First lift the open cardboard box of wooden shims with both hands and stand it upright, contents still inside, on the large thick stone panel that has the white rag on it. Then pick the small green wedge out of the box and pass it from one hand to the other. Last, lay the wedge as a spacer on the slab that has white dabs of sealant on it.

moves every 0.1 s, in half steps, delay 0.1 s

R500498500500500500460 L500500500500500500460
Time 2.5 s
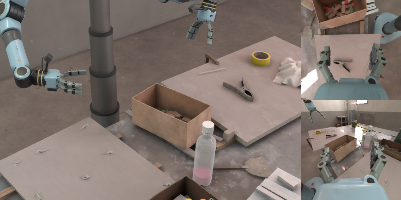C535 R446736616600507502502496400104e364698683 L563736700479590462442519579104e526709780

R509482453515520490460 L498496487496492504460
R521454379539552476460 L494488466488478513460
R520442331559570465460 L489478442479462522460
R510448324564572459460 L488470425472450532460
R492466337567568456460 L487460418470442540460
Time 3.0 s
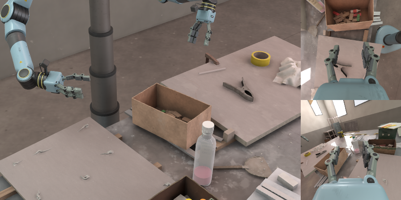C535 R449727592595494468471527408057e369699680 L561733692478583450427520565059e526709780

R481478352571566452460 L488452420469442547460
R474492368572562447465 L491446425469444553463
R473508383574558446500 L496444432470446557500
R479526403568552455500 L500442439470450560500
R488542420562548470500 L502442446472454559500
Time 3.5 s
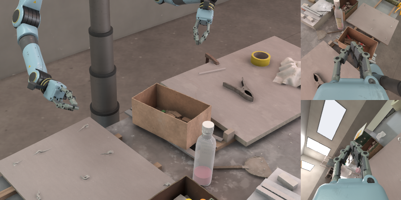C535 R444725557561496421461585465000e382700674 L559721673479556420402491519000e522710777

R496552438554542490500 L505448457476462554500
R503554453548536502500 L505456469478470546500
R506554467547532506500 L505470483485480530500
R509550479547530503500
R520548497555532489500 L500496500
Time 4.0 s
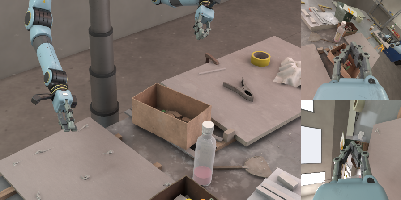C535 R444738544533530411464591518000e396699667 L561710664485534407411455498000e519711776

R534548513564536467500 L500500500500500500500
R557546533571540452500
R572542549575540445500
R591530567579538446500
R605516584584534447500
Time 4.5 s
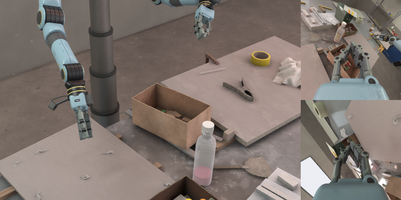C535 R457750551526569433508568573000e410694662 L561710664485534407411455498000e519711776

R620496598587530450500
R624478608587524453500
R624452613585518460500
R622434622587510464500
R615410626586504468500
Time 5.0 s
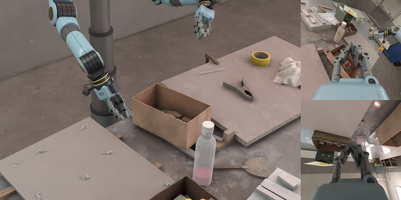C535 R488745577548586486541492591000e423686656 L561710664485534407411455498000e519711776

R606392632584498473500
R591374631583490477500
R575358630582482481500
R549386597559482487500
R521442548531490494500
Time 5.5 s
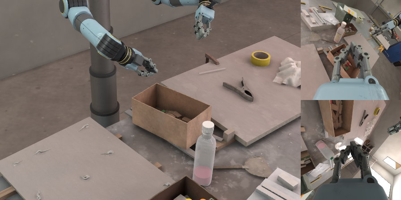C535 R512715610563563546528427563000e435675653 L561710664485534407411455498000e519711776

R502488513510496498500
hold
hold
hold
hold
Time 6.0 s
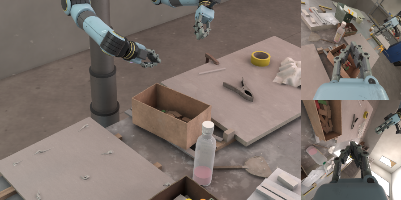C535 R513711613562559552525422558000e438671652 L561710664485534407411455498000e519711776

L499498501
hold
L499498501
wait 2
E499497
E496480
E490454
E485432
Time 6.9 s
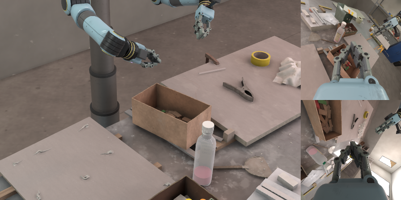C535 R513711613562559552525422558000e438671652 L561710664485534407411455498000e519711776

E485430
E489449
hold
hold
hold
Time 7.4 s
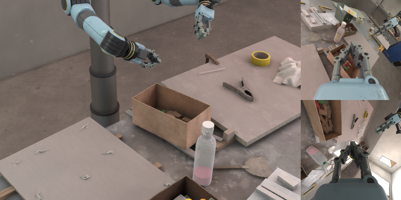C535 R513711613562559552525422558000e438671652 L561710664485534407411455498000e519711776

hold
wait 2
L499500502
R500502500 L499504502
R500510500e499514502 L499512502e500512500
R499520502e499526502 L500520500e500522500
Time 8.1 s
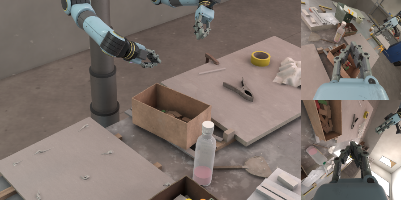C535 R513712613562559552525422558000e438671652 L560711664485534407411455498000e519711776

R499532502e499538502 L500528500e502532501
R500534500e500540500 L500534500e502538501
R500544500e500544500 L499544502e500544500
R500550500e500544500 L499552502e499546502
R500556500e500544500 L499556502e499546502
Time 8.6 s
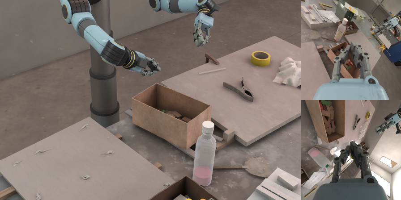C535 R513721613562559552525422558000e438680652 L561720664485534407411455498000e519719776

R500552500e500546500 L500552500e499546502
R499546502e499548502 L500546500e500546500
R500542500e499548502 L500542500e500544500
R499544502e499548502 L500542503e502544501
R500544500e500546500 L500544503e502544501
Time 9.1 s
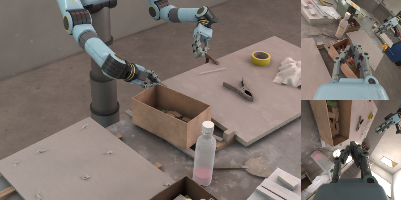C535 R513734613562559552525422558000e438692652 L560733664485534407411455498000e519731777

R500546500e500546500 L499546502e500544500
R500542500e500548500 L500544500e500546500
R499544502e499550502 L500544500e500546500
R499546502e499548502 L500544500e500546500
R500546500e500548500 L499544502e500544500
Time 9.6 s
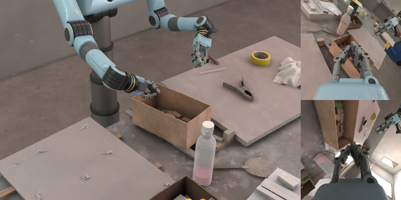C535 R513746613562559552525422558000e438704652 L561745664485534407411455498000e519743777

R500544500e500548500 L499544502e500546500
R500542500e499550502 L499544502e500546500
R499544502e499550502 L500544500e500546500
R500544500e500548500 L500544500e500544500
R500546500e500548500 L500546500e500544500
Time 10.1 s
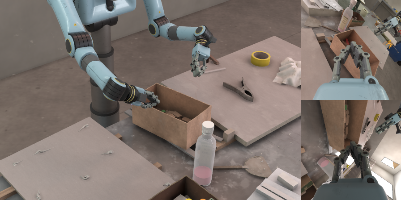C535 R513758613562559552525422558000e438716652 L561757664485534407411455498000e519755777

R500542500e497550500 L499542502e500544500
R499544502e497550500 L499544502e500544500
R499542502e497550500 L499542502e500544500
R500542500e498550499 L500542500e501544498
R500542500e498550499 L500544500e501546498
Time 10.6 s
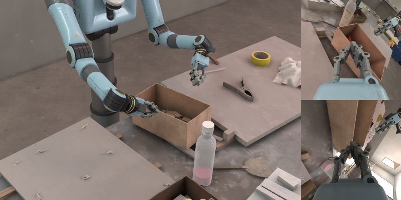C535 R513769613562559552525422558000e438729652 L560768664485534407411455498000e519766777

R500542500e498552499 L500544500e503546500
R499544502e497554500 L499544502e502546501
R499544502e497552500 L500542500e503546500
R499540502e497552500 L500538500e503544500
R500532500e497552500 L500532500e504544498
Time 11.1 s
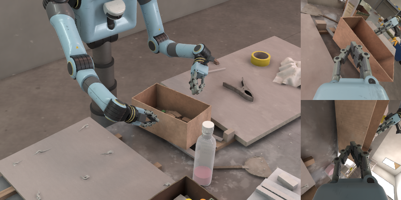C535 R513781613562559552525422558000e437742652 L561780664485534407411455498000e519778777

R500524500e497544500 L499524502e504538498
R500516500e498528499 L499514502e503524500
hold
hold
hold
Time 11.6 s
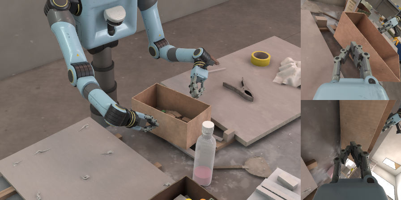C535 R513785613562559552525423558000e437751652 L561784664485534407411455498000e520786776

hold
hold
R518498513499500502500 L483510483499500502500
R536498522499500504500 L468516466499500504500
R538498526 L467514462
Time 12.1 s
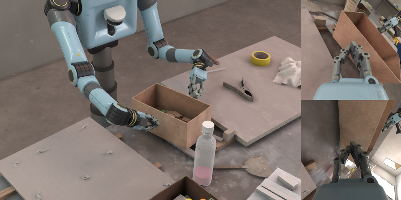C535 R515785614562560552526423558000e438751652 L558785662485533407411454498000e518786775

R525498523 L476504472
R512500517 L484500484
R505500509 L489498491
R503500503 L497500495
R503500503 L497500495
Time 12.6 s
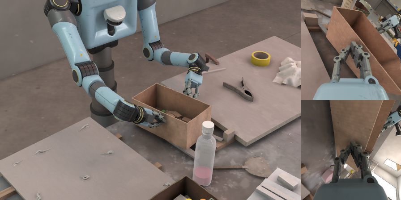C535 R520785618561560552527423558000e441753655 L554786656485533407411453498000e513786769

R502500504
R502498504 L496498499
L497498497
R502500504 L495500496
R502500504
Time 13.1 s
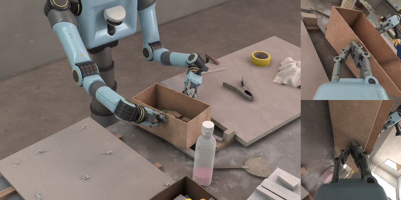C535 R520785619561560552527423558000e441753656 L553786655485533407412453498000e512786768

R502500504 L497500497
hold
R503500505
R505500507 L497500497
R506500508 L494500495
R508500509 L492500494
L492500491
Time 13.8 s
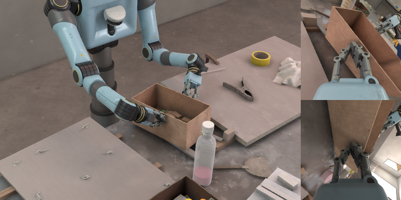C535 R521785619561561551527424558000e441753656 L553786655485533407411454498000e511785768

R509500510501500498500
L494500492499502502500
hold
hold
R509496510502500501500 L494496492500502503500
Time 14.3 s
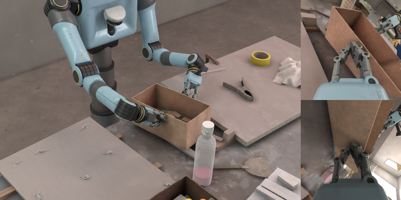C535 R521785619561561551528424558000e441754656 L553786655485533407412453498000e511785768

R511490509503500503500 L495492491502502504500
R512484507505498504500 L496488489502500507500
R515478507503498505500 L498484490504500508500
R518470507505500509500 L501476490504502511500
R522462508507500511500 L506468490504502514500
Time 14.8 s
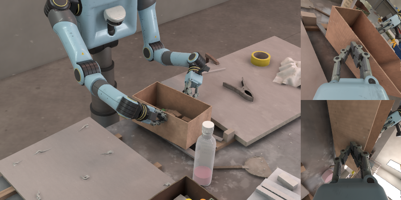C535 R522782619558563552532424557000e443751655 L553784654483535408414449496000e513785767

R532454508507500511500 L515460492503502515500
R538450514505500509500 L524456494503504513500
R543452517505502507500 L528456497501504508500
R541460519503502503500 L527462499
R533470517502502501500 L518470497499502504500
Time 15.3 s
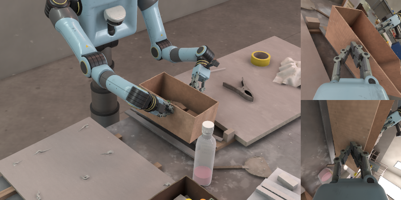C535 R528772619552566554539425554000e451740653 L560776655479536409419441496000e523781764

R526476516 L511476496
hold
R514492512 L495490493497502500500
R509496510
hold
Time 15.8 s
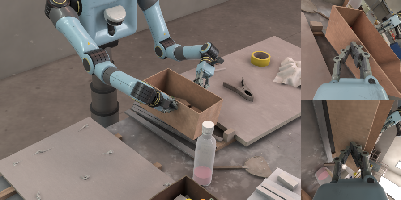C535 R531768620552567553541426553000e453736653 L563772655478536409420441496000e528780764

hold
hold
R514498517 L500494497499504502500
R522498524503502497500 L509494505
R534498534503504497500 L521494512500506500500
R544498541503504497500 L532496518500506500500
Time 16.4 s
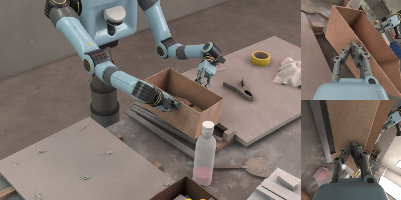C535 R533768621553567553541426553000e454737654 L566772656477536410420440497000e530779765

R553498552503506497500 L544494526498508499500
R562498560503506497500 L554496532498510499500
R570498566503508497500 L563494537500510500500
R576498566503508497500 L567494538501510498500
R578498565503508497500 L570496538500510497500
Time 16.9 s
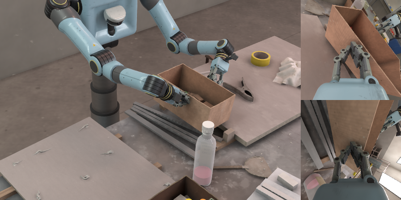C535 R546769633556566550544425549000e459742661 L581772666471537412419441502000e543774771

R580498564502506494500 L571498536498510499500
R582500561502506494500 L572498532498508499500
R583500559501506496500 L574498530498508499500
R583500556501506496500 L572500529500508497500
R582500555501506496500 L572502526500508497500
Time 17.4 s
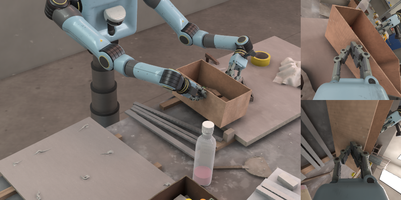C535 R565770645561565546546424546000e468739669 L601773676466537414419442507000e557764774

R574506549499506494500 L560506521500506497500
R559514541499504494500 L547512516498506496500
R535524529499502492500 L520520507497504495500
R517528520498500490500 L500524497498502493500
R507524514499500492500 L488522493498502493500
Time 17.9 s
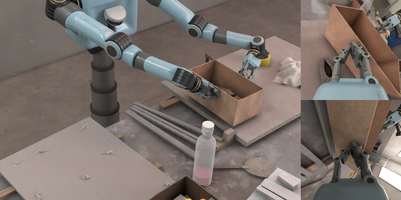C535 R577775653565563543545423545000e475728672 L615777682464538415417446511000e566751770

R505512512499500494500 L488512490
R505508512499500494500 L489508491497502497500
R505508512499500494500 L488506493
R505508512 L488508493497502497500
R508506512501500496500 L488510493
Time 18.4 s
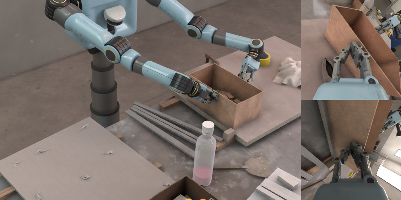C535 R577779653567561542542422546000e474733673 L615780682466538414415449511000e566752770

R508506512
R508506512500498497500 L488510493501502498500
hold
R507506514
hold
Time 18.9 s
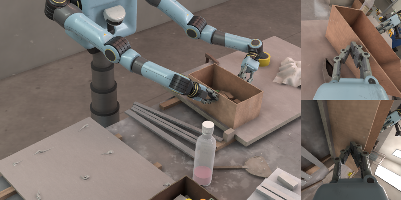C535 R577779653568560542540421547000e473733673 L615780682467538414414450511000e565753771

hold
hold
R504504511 L492506494
R499504507 L497504497
R495502503 L500502500
R490500499 L506498505
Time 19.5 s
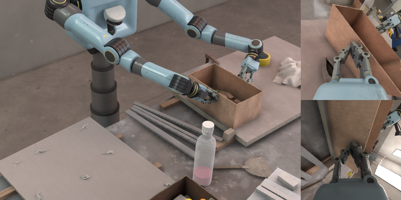C535 R577780653568560542540421547000e473735673 L615781682466538414414450512000e565753771

R476500485 L522500518
R465504473 L535502527
R473504480 L527502520
R488500493
hold
